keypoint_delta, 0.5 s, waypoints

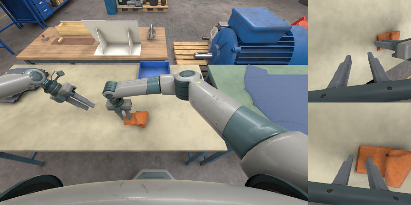R -179 682 369, 6 100 0, 100 -6 -3, 36. L -368 574 379, 53 85 0, 85 -53 0, 44. Base. Head 0 54. Camera 703, 0 81 58, 100 0 0

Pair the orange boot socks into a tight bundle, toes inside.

R500511499500500501500500501
